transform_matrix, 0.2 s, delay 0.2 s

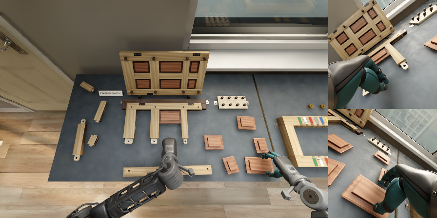R 207 -504 50, 0 1 -100, 100 -6 0, 55, tips 15 11 125, 23 82 125, 6 81 125, -10 40 66. L 291 -37 51, 4 0 -100, -100 -1 -4, 0, tips 15 -40 124, 24 -51 126, 6 -51 125, -10 -40 66. Base. Head 0 69. Camera 216 0 785, 36 0 -93, 0 -100 0
right matrix: 0.058 0.998 0.005 0.207 0.998 -0.058 0.014 -0.504 0.015 0.004 -1.000 0.050; gripper: 0.055; thumb: 0.015 0.011 0.125; index: 0.023 0.082 0.125; middle: 0.006 0.081 0.125; ring: -0.010 0.040 0.066
left matrix: 0.013 -0.999 0.040 0.291 -1.000 -0.013 0.004 -0.037 -0.004 -0.040 -0.999 0.051; gripper: 0.000; thumb: 0.015 -0.040 0.124; index: 0.024 -0.051 0.126; middle: 0.006 -0.051 0.125; ring: -0.010 -0.040 0.066
base: 0.000 0.000 0.000
head: -0.001 1.200

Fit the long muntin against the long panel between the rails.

right matrix: 0.056 0.998 0.003 0.207 0.998 -0.056 0.012 -0.505 0.012 0.002 -1.000 0.046; gripper: 0.056; thumb: 0.014 0.011 0.125; index: 0.023 0.081 0.125; middle: 0.006 0.082 0.125; ring: -0.010 0.041 0.065
left matrix: 0.007 -0.999 0.039 0.290 -1.000 -0.007 0.004 -0.039 -0.004 -0.039 -0.999 0.027; thumb: 0.016 -0.047 0.122; index: 0.022 -0.046 0.123; middle: 0.006 -0.046 0.123; ring: -0.010 -0.040 0.064
head: 0.000 1.200
